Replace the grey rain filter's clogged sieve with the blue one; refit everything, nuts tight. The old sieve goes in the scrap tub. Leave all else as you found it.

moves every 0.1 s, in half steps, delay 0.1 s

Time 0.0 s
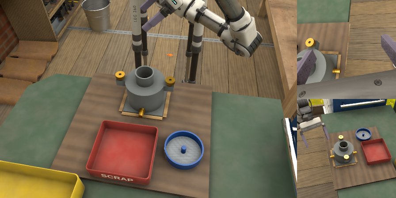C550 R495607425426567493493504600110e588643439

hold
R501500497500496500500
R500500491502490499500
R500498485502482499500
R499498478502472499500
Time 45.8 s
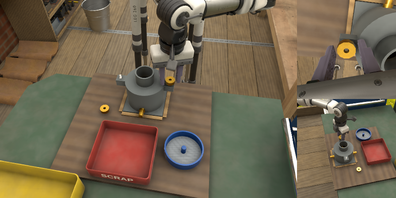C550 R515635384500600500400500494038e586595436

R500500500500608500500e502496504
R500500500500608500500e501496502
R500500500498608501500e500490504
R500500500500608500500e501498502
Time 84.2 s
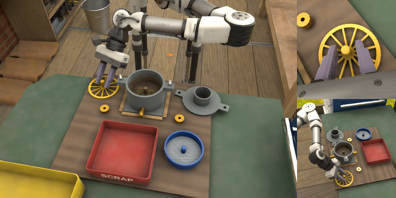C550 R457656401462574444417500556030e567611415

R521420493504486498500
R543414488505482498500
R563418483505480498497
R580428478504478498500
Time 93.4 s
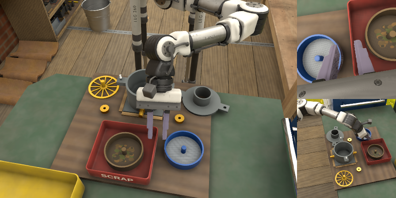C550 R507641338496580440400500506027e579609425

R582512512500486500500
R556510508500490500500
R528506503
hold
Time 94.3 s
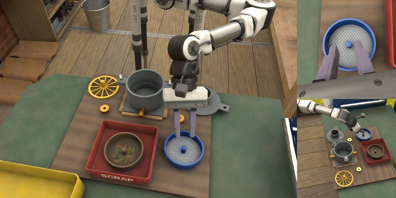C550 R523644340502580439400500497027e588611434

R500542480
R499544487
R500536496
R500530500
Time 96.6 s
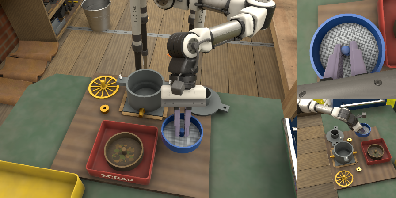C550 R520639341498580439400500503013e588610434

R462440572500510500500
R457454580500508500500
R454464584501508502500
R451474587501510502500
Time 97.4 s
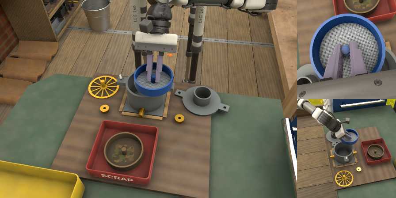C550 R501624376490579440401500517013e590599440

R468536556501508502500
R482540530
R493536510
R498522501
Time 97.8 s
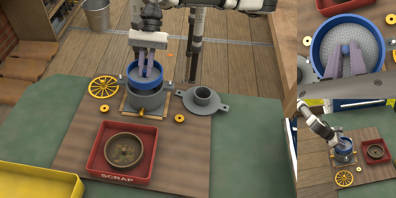C550 R495631386487579440402500521013e590600439

hold
hold
hold
R502512499
R503524501
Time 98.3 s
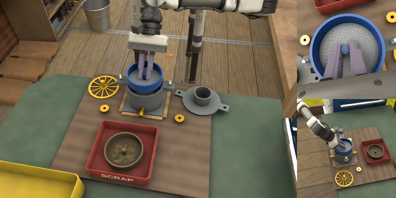C550 R495633386487579441402500521013e590602439

R500532500
R500532500
R498532501
R501532502
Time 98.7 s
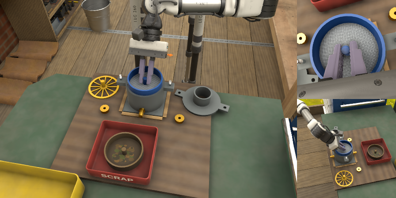C550 R495638386487579440402500521013e591605439

R501534502
R500532500
R500530500
R500526500
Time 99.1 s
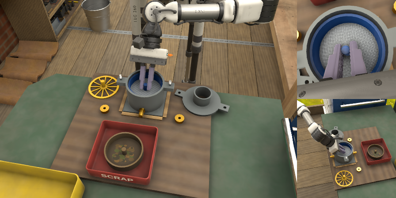C550 R495646386487579440402500521013e591608439

R500516500
hold
hold
R500502500500500500514
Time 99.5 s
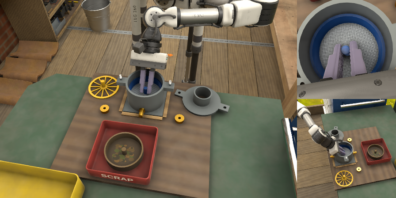C550 R495650386487579440402500521013e591610438

hold
hold
hold
R500500500
hold
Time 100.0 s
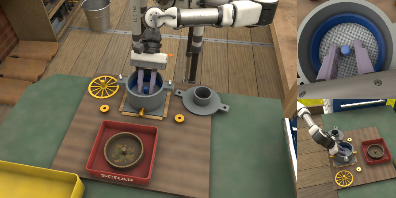C550 R495650386487579441402500521026e591610438

hold
hold
R500482500
R500462500
R495440502500506500500
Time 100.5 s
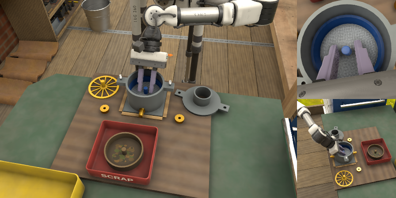C550 R495648386487579440402500521027e591609439

R485426506498510501500
R462424517496516502500
R434434529496520502503
R414458538496522502500
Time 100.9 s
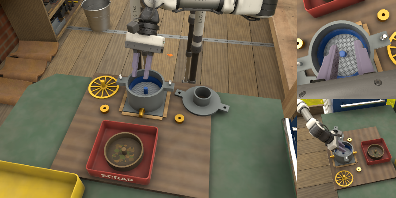C550 R490633389481578441405500530027e590603438

R403484543495522502500
R402508546495522502500
R406528544496524502500
R420548537496522502500
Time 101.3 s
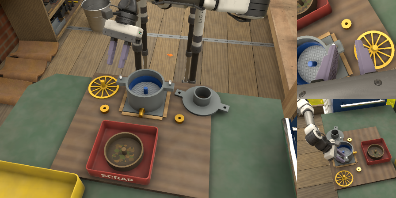C550 R470631398471576442411500545030e578597427

R437562530496520502500
R464558518497514503500
R486546508499508503500
R499524503
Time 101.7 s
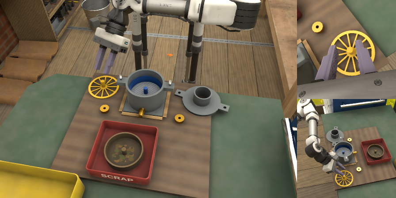C550 R458642403463574444417500556030e569600419

R500508500
hold
R502500499
R501502497
R496512491
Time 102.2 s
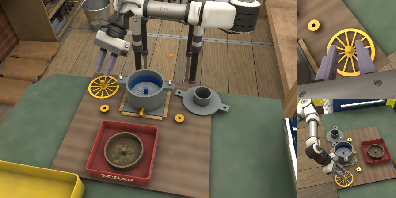C550 R458644403462574445417500556030e569602418

R492524486
R491536489
R495544493
R497542497
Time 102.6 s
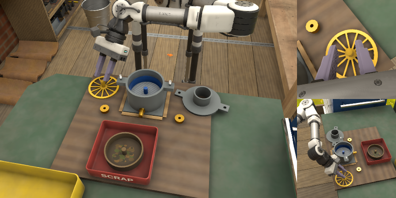C550 R457649401462574445417500556030e568604417

R500532500
R500516500
hold
R500500500
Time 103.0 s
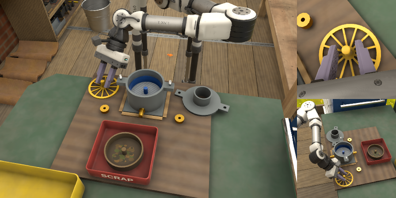C550 R457656401462574445417500556030e567609416

R500500500500500500478
hold
hold
hold
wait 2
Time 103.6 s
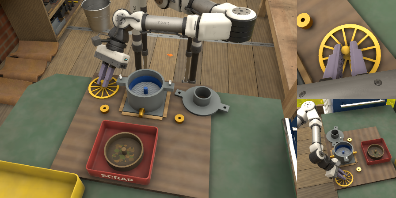C550 R457656401462574445417500556013e567609416

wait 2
R500482500
R502460499
R504432498
R507412497
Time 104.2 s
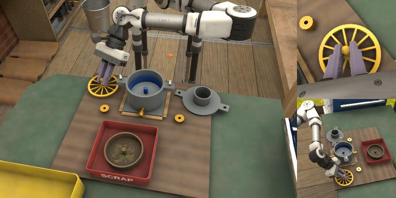C550 R457652401462574445417500556013e568606417

R515400494500492500500
R526398489500484500500
R542402481500480500500
R558412477500478500500
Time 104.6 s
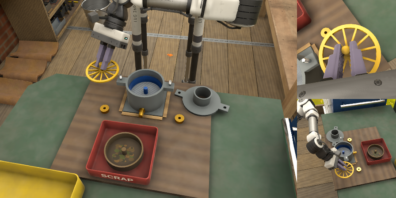C550 R460632399465574443414500552013e569596420

R578438468500478500500
R593466463499478498500
R600500460500478500500
R597526462500478500500
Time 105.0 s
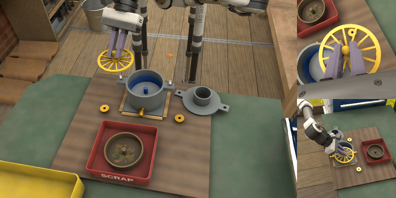C550 R476618393475574438407500537013e579593429

R582546468500480500500
R564556476499482498500
R537552486
R513542494500496500500
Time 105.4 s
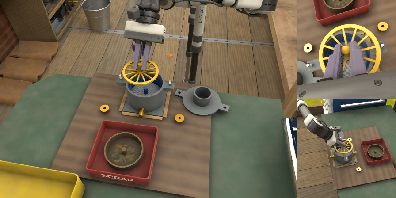C550 R494626386484574435403500523013e590601439

R502524499500498500500
R500508500
hold
hold
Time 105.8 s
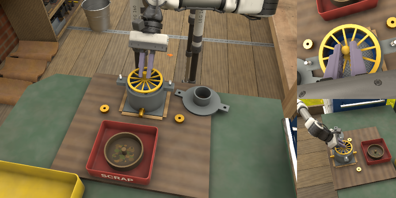C550 R495632386486574434402500521013e591603440

R498510501
R499522503
R499530503
R500532500
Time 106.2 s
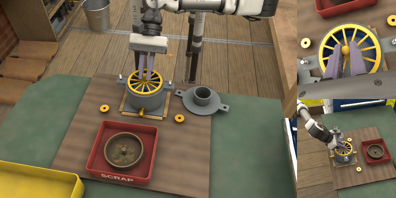C550 R495635386486574434402500521013e591604440

R500530500
R501526502
R501516502
hold
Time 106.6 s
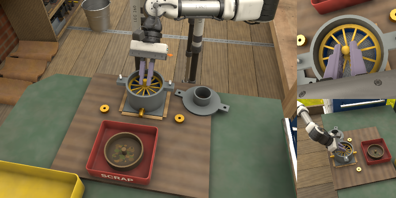C550 R495641386486574434402500521013e592608440

hold
R500500500
hold
hold
hold
R500500500500500500517
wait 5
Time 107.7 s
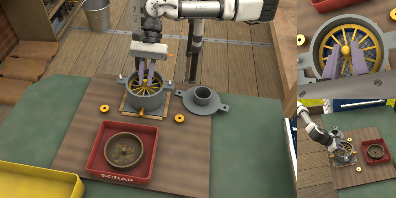C550 R495641386486574434402500521024e592608440

hold
hold
R500482500
R502464499
R508448499500502500500
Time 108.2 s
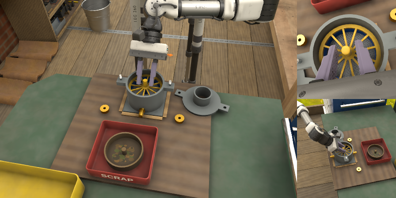C550 R495640386486574434402500521030e592607440

R523440498500506500500
R554452498500508500500
R586474497500510500540
R603498496500512500540
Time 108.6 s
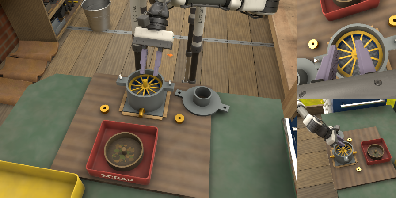C550 R501629386483574435403500525030e596605446

R608514496500514500540
R606526497500514500540
R601534497500512500538
R595544497500512500500
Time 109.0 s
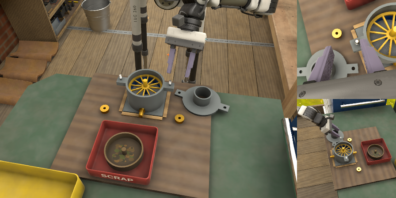C550 R520630385478574437406500533045e606620469

R584550498499512498500
R560548497499508498500
R532540499500506500500
R513524501
